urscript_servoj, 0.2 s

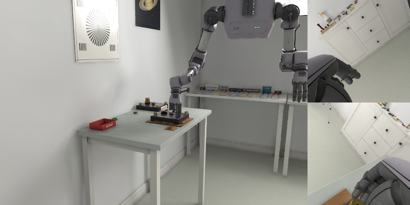R joints -23 21 100 35 -43 -27, 329 -348 60, 0 -2 -100, 93 38 -1, 25, tips 15 27 125, 22 67 125, 5 67 125, -11 41 65, -27 38 59. L joints -30 4 133 2 -66 3, 309 280 215, 0 0 -100, -100 0 0, 96, tips 15 12 123, 26 -105 124, 5 -107 125, -16 -106 122, -40 -102 103. Torso joints 677. Base. Camera 1770 181 434, -88 -43 -19, -43 90 0
servoj([-0.3927, 0.3655, 1.7432, 0.6137, -0.7428, -0.4686]) # right
rq_move(190) # right
set_thumb([0.015, 0.027, 0.125]) # right
set_index([0.022, 0.067, 0.125]) # right
set_middle([0.005, 0.067, 0.125]) # right
set_ring([-0.011, 0.041, 0.065]) # right
set_little([-0.027, 0.038, 0.059]) # right
servoj([-0.5203, 0.0627, 2.3241, 0.0283, -1.1570, 0.0469]) # left
rq_move(0) # left
set_thumb([0.015, 0.012, 0.123]) # left
set_index([0.026, -0.105, 0.124]) # left
set_middle([0.005, -0.107, 0.125]) # left
set_ring([-0.016, -0.106, 0.122]) # left
set_little([-0.040, -0.102, 0.103]) # left
set_torso([0.677])
set_base([0.000, 0.000, 0.0000])

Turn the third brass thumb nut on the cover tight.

servoj([-0.2857, 0.4850, 1.6660, 1.0385, -0.9928, -1.0797]) # right
rq_move(189) # right
set_ring([-0.011, 0.041, 0.066]) # right
servoj([-0.5206, 0.0657, 2.3243, 0.0281, -1.1569, 0.0488]) # left
set_base([0.000, 0.000, -0.0003])
